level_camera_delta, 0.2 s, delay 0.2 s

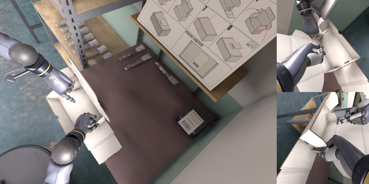R -108 698 189, 60 75 26, -44 4 90, 0, tips 15 40 124, 17 52 125, 6 46 63, -10 43 56, -22 42 51. L -246 633 328, 12 93 36, -68 -18 71, 0, tips 33 -78 94, 29 -108 123, 5 -40 64, -10 -38 59, -22 -38 55. Base. Camera 1528, 11 88 46, 99 -13 0

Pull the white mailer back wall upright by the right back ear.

R502504500499500501500t506522490i504480490m500499501r500500500l500500500 L496491502500500501500t500500500i500498498m500500500r500500500l500500500 B500500500
